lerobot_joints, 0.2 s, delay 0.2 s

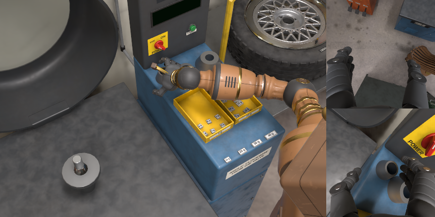R joints -1 60 99 -157 65 -73, 563 -641 911, 53 -48 -70, -18 -87 46, 94, tips 0 -57 145, 23 54 147, 0 55 147, -23 55 147. L joints 37 79 74 85 -107 47, 479 667 1177, 32 -18 -93, -52 -85 -1, 126, tips 0 76 145, 23 -74 147, 0 -74 147, -23 -74 147. Torso joints 739. Camera 315 272 2057, 15 -56 -82, -97 -24 -1
{"right_j1.pos": -1.1, "right_j2.pos": 59.9, "right_j3.pos": 98.7, "right_j4.pos": -156.8, "right_j5.pos": 65.2, "right_j6.pos": -73.2, "right_grip.pos": 75, "right_thumb_x.pos": 0.0, "right_thumb_y.pos": -56.8, "right_thumb_z.pos": 145.0, "right_index_x.pos": 23.0, "right_index_y.pos": 54.5, "right_index_z.pos": 146.9, "right_middle_x.pos": 0.0, "right_middle_y.pos": 55.0, "right_middle_z.pos": 146.8, "right_ring_x.pos": -23.0, "right_ring_y.pos": 54.7, "right_ring_z.pos": 146.7, "left_j1.pos": 37.4, "left_j2.pos": 79.2, "left_j3.pos": 74.2, "left_j4.pos": 85.4, "left_j5.pos": -107.4, "left_j6.pos": 47.0, "left_grip.pos": 100, "left_thumb_x.pos": 0.0, "left_thumb_y.pos": 75.6, "left_thumb_z.pos": 145.0, "left_index_x.pos": 23.0, "left_index_y.pos": -74.0, "left_index_z.pos": 146.6, "left_middle_x.pos": 0.0, "left_middle_y.pos": -74.0, "left_middle_z.pos": 146.6, "left_ring_x.pos": -23.0, "left_ring_y.pos": -74.0, "left_ring_z.pos": 146.6, "t1.pos": 739.4}

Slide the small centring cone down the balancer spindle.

{"right_j1.pos": -0.5, "right_j2.pos": 57.9, "right_j3.pos": 95.3, "right_j4.pos": -157.7, "right_j5.pos": 63.7, "right_j6.pos": -69.4, "right_grip.pos": 75, "right_thumb_x.pos": 0.0, "right_thumb_y.pos": -57.3, "right_thumb_z.pos": 144.8, "right_index_x.pos": 23.0, "right_index_y.pos": 54.9, "right_index_z.pos": 146.9, "right_middle_x.pos": 0.0, "right_middle_y.pos": 55.1, "right_middle_z.pos": 146.6, "right_ring_x.pos": -23.0, "right_ring_y.pos": 55.1, "right_ring_z.pos": 146.7, "left_j1.pos": 37.6, "left_j2.pos": 79.1, "left_j3.pos": 74.1, "left_j4.pos": 85.2, "left_j5.pos": -107.5, "left_j6.pos": 46.9, "left_grip.pos": 100, "left_thumb_x.pos": 0.0, "left_thumb_y.pos": 75.8, "left_thumb_z.pos": 144.9, "left_index_x.pos": 23.0, "left_index_y.pos": -74.1, "left_index_z.pos": 146.5, "left_middle_x.pos": 0.0, "left_middle_y.pos": -74.1, "left_middle_z.pos": 146.5, "left_ring_x.pos": -23.0, "left_ring_y.pos": -74.1, "left_ring_z.pos": 146.5, "t1.pos": 739.4}
